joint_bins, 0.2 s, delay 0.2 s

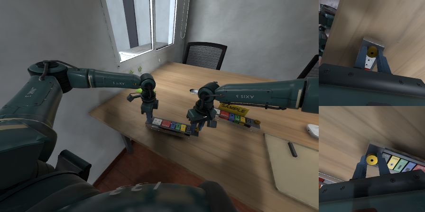R joints 105 6 -119 81 -70 66 28, 477 2 809, 0 0 -100, -63 78 0, 26. L joints 96 52 -106 104 -90 78 -23, 453 244 810, 0 0 -100, 97 25 0, 24. Torso joints 290. Base. Head 24 40. Camera 107 34 1228, 70 31 -64, 41 -91 0

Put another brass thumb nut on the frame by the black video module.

134 124 119 127 138 122 216 0 126 129 131 128 127 130 37 1 128 128 128 128 128 128
